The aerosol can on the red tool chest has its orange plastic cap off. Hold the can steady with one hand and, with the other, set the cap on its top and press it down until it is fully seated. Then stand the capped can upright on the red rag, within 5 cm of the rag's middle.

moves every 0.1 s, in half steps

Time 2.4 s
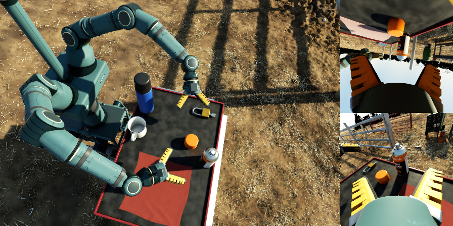C562 R513700296589523540540507408087e403646311 L530700358509549413599501511087e459647447

R578552512496498484500 L496588442
R572550516496498486500 L492582446
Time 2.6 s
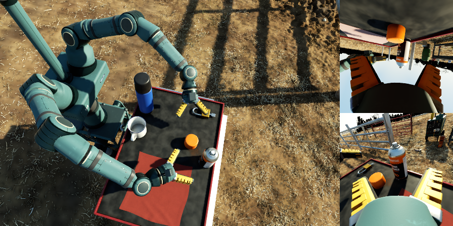C562 R521706297589519541541503409087e409655311 L529708352511548413599500512087e461652443

R562544516496498488500 L492572454
R540530512498498492500 L492550468500500500500
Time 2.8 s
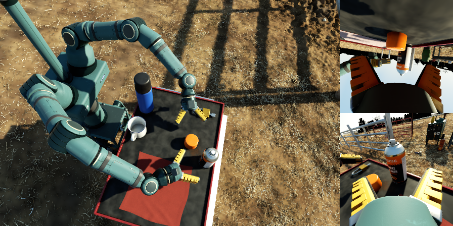C562 R527710299590516541542501409087e415663312 L529716348511548413599500512087e462658440

R516512506
R502500502
